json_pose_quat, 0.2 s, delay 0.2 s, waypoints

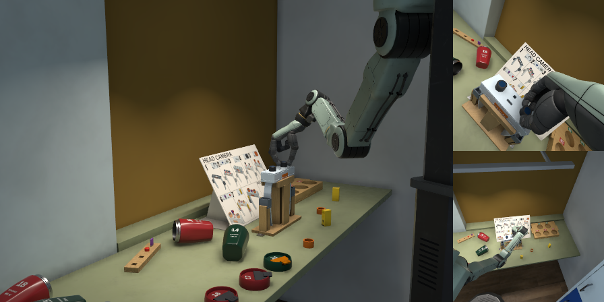R 731 -107 1023, 0 0 -100, 72 70 0, 19, tips 19 34 148, 31 72 150, 8 73 149, -13 49 71. Base. Camera -663 826 1327, 89 -44 -16, -44 -90 -1
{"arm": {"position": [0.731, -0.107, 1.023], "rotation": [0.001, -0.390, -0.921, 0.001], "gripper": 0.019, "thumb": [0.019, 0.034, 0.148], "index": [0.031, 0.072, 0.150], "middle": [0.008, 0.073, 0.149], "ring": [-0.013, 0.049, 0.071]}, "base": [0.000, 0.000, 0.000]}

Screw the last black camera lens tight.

{"arm": {"position": [0.730, -0.106, 1.023], "rotation": [0.000, -0.659, -0.752, 0.003], "gripper": 0.005, "thumb": [0.021, 0.044, 0.146], "index": [0.030, 0.068, 0.148], "middle": [0.008, 0.069, 0.148], "ring": [-0.013, 0.051, 0.068]}}
